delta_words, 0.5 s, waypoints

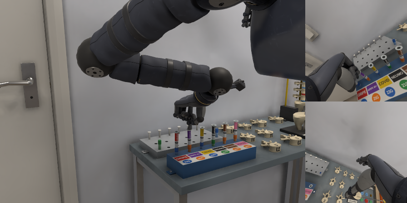R 376 -71 1022, 0 100 0, -31 0 95, 96, tips 15 -12 123, 21 106 124, 4 106 125, -13 107 122, -28 104 102. L 115 262 827, -10 97 21, 45 23 -86, 0, tips 21 -44 80, 17 -47 124, 6 -44 74, -10 -40 66, -22 -39 60. Camera 367, 0 21 98, 100 2 0

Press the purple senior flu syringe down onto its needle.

R left 1 down 1 L down 14 near 4 tipaway 0t500500501i500499501m500500500r500500500l500501501
